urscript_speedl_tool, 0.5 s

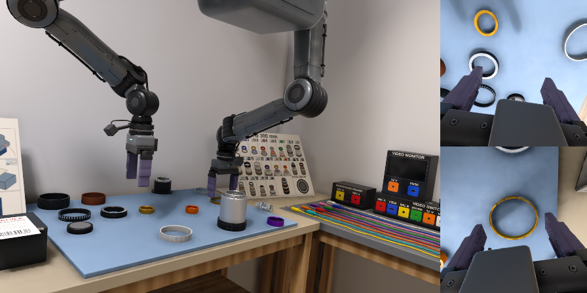R 35 286 1236, 0 100 0, 75 0 67, 94. L -211 200 943, 0 100 0, 53 0 -85, 94. Base. Camera 334, 1 10 100, 100 -9 0

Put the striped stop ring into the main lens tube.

speedl(in_tool([0.000, 0.000, 0.000, 0.00, 0.00, 0.00]), a=5) # right
rq_move(0) # right
speedl(in_tool([-0.178, -0.096, 0.092, 0.01, 0.00, -1.94]), a=5) # left
rq_move(1) # left
set_base([0.000, 0.000, 0.000])
